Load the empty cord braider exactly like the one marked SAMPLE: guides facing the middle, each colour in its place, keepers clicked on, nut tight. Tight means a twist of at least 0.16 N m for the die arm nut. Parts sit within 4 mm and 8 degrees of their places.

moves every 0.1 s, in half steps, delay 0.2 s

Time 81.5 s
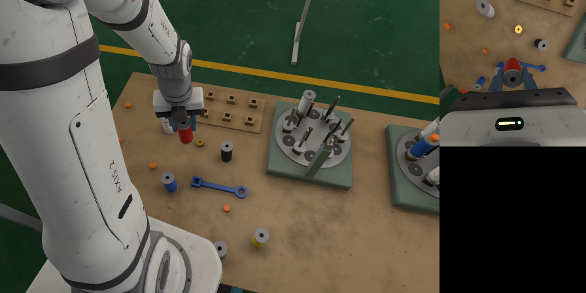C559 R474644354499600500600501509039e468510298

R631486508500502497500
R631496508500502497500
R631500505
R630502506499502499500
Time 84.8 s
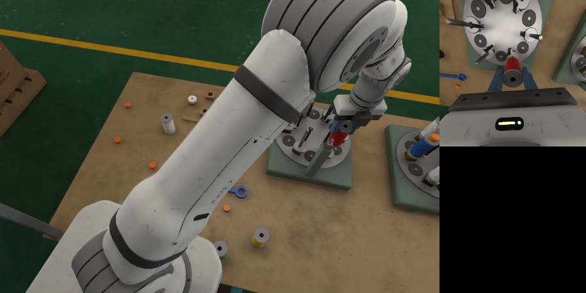C559 R582656359500600499600500501039e524540312

R500540500
R500516500
hold
hold
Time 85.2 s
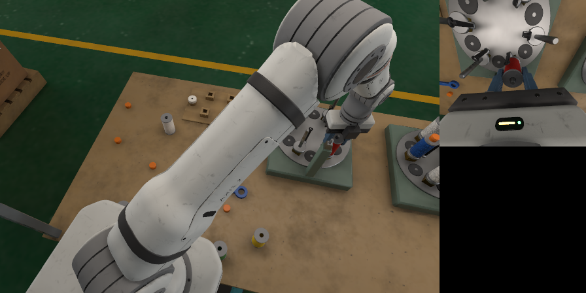C559 R582669359500600499600500501039e529548316

R500502500500500500515
hold
hold
hold
hold
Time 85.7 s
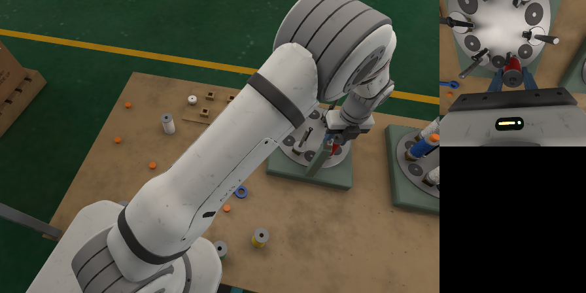C559 R582669359500600500600500501044e529548316

hold
hold
hold
R500478500
R500454500
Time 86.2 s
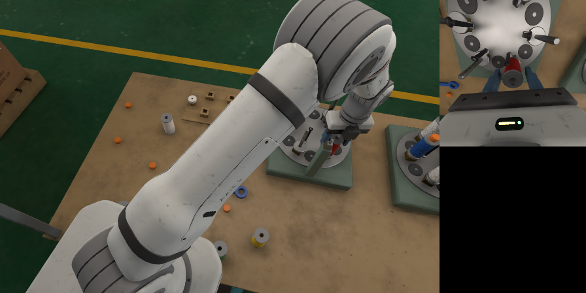C559 R582670359500600500600500501054e529548316

R499436499
R497434497
R492454500
R480480505
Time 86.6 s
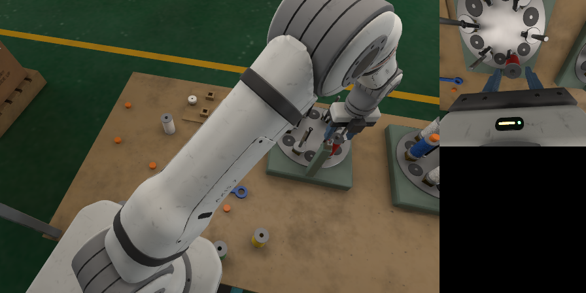C559 R582659359500600500600500502054e526543314

R453496513
R424500520
R397500523
R384500527
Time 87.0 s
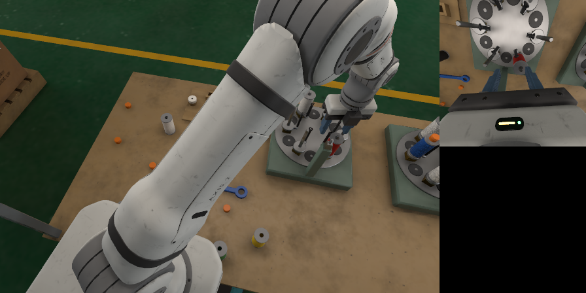C559 R575655361500600500600500501054e522538313

R380500528
R378500530
R377500528
R377498528
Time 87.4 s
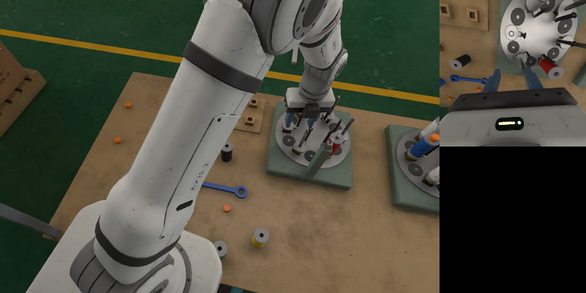C559 R550655366500600500600500501054e510531316

R378498530
R378500530
R378500530
R380500528
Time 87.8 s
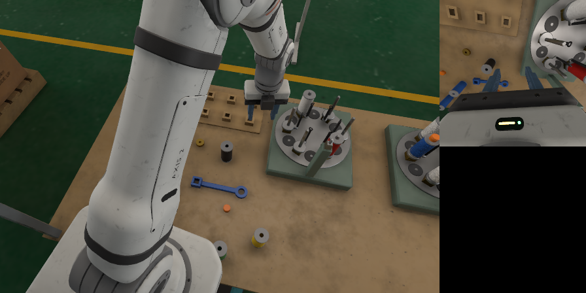C559 R524655373500600499600500501054e496527319

R380500528
R377500528
R377502531501500501500
R378506530
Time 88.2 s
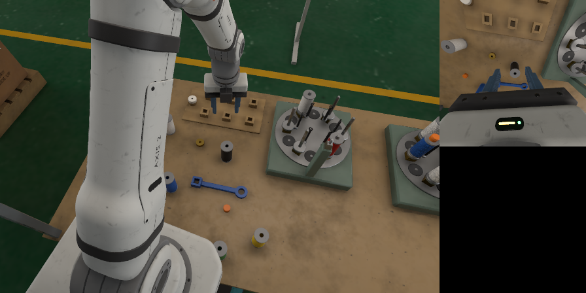C559 R498655379501600499600499501054e483524322

R378524530
R380546531
R387570530
R398582525
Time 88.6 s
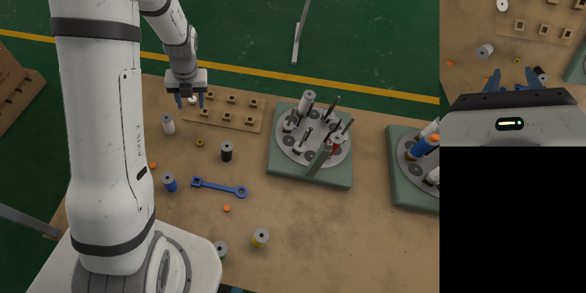C559 R475657384501600500600499501054e470526326

R425568519
R454544512
R480520505
hold
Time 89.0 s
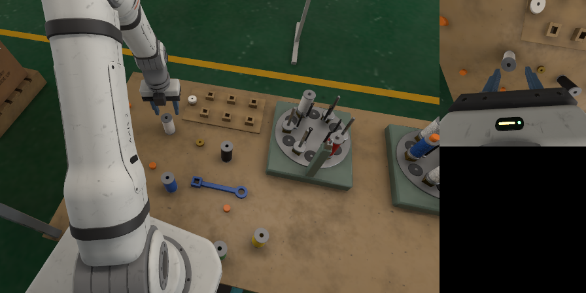C559 R452673389501600499600499501054e458536338

hold
R501500501
R501502501
R501516501
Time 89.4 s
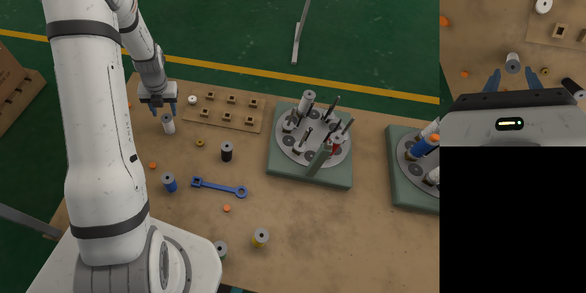C559 R451675390500600500600500501054e456538339

R501532501
R500546500
R500552500
R500542500
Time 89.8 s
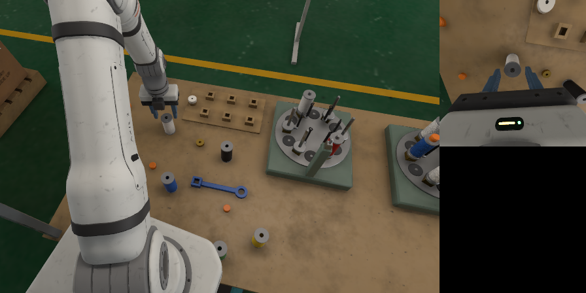C559 R451680390500600500600500501054e456540341

R500524500
R500508500
hold
R500500500
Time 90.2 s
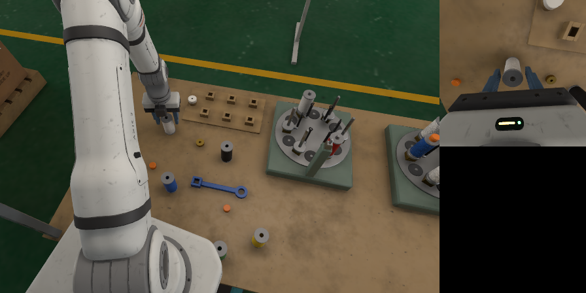C559 R451687390500600500600500501054e456546346

R499500499500500500460
R499500499500500500460
R500500500500500500460
R500500500500500500460
R501500499500500500461
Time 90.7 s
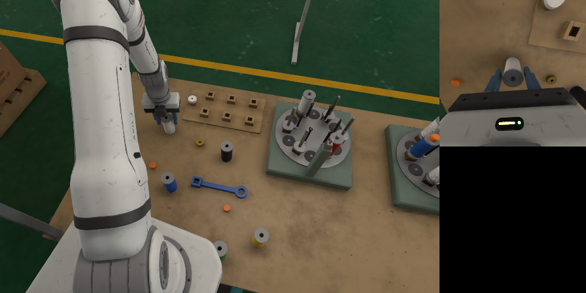C559 R451688390500600500600500501043e456547346

hold
hold
hold
R500484500
R500468500
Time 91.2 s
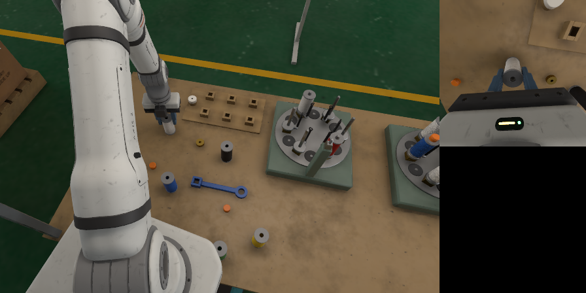C559 R451688390500600500600500501039e456547346

R500448500
R504436499
R523430495500502500500
R549430488500504500500
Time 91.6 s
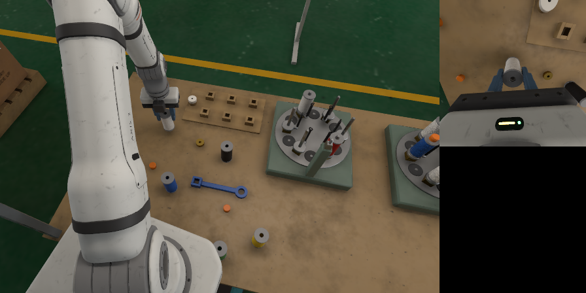C559 R451681390500600500600500501039e456542343

R579430480500506500500
R603430474500508500500
R618430469499510499500
R623430469499510499500
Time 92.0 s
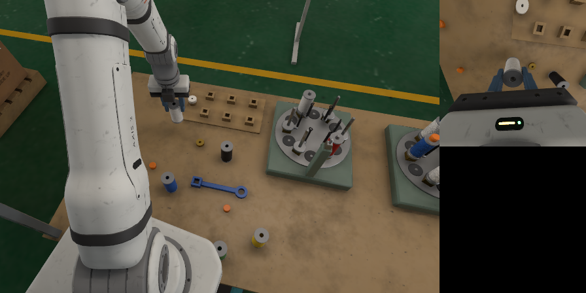C559 R464665387500600500600500498039e463532333

R625430471499510499500
R625430471500510500500
R625430471500510500500
R626434469499512499500
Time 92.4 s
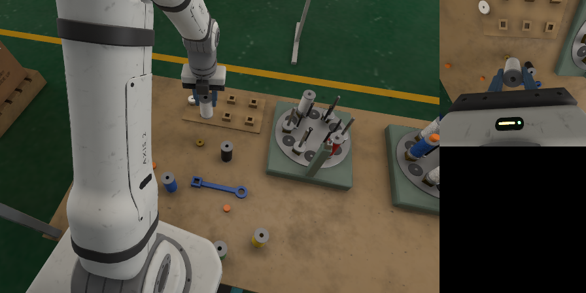C559 R490649380499600500600501491039e475522321

R626452469499512499500
R625470471499510499500
R625486471499510499500
R625496471499510499500
